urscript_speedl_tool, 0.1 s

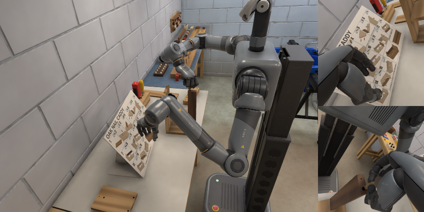R 120 588 1009, 2 100 -4, 61 -4 -79, 0, tips 18 35 107, 25 54 108, 6 45 63, -14 43 56. L -93 656 726, 0 100 0, 56 0 -83, 41, tips 17 -18 123, 26 -75 125, 6 -75 125, -15 -75 121. Base. Camera 892, -5 57 82, 100 8 0

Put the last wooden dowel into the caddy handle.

speedl(in_tool([0.003, -0.008, 0.013, -0.06, 0.02, 0.01]), a=5) # right
rq_move(253) # right
set_thumb([0.000, 0.000, 0.000]) # right
set_index([0.000, 0.000, 0.000]) # right
set_middle([0.000, 0.000, 0.000]) # right
set_ring([0.000, 0.000, 0.000]) # right
speedl(in_tool([0.000, 0.000, 0.000, 0.00, 0.00, 0.00]), a=5) # left
rq_move(146) # left
set_thumb([0.000, 0.000, 0.000]) # left
set_index([0.000, 0.000, 0.000]) # left
set_middle([0.000, 0.000, 0.000]) # left
set_ring([0.000, 0.000, 0.000]) # left
set_base([0.000, 0.000, 0.00])
